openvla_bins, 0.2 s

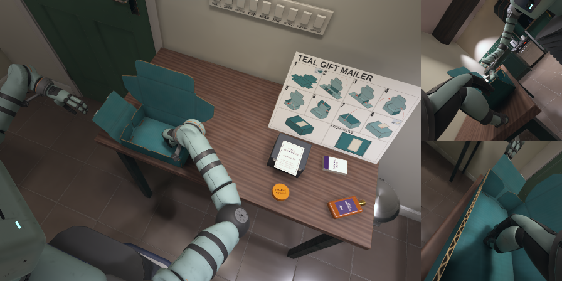R -146 17 990, -2 49 87, -75 -58 31, 0, tips 11 42 102, 18 39 103, 3 39 103. L -475 -105 947, 45 57 69, -84 0 54, 53, tips 13 -6 105, 17 -72 105, 4 -72 105. Base. Camera 1686, 2 -49 -87

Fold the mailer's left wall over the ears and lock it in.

128 128 128 128 128 128 0 128 128 128 128 128 128 128 128 128 125 139 150 120 148 116 168 128 128 128 128 128 128 128 128 128 128 128 128
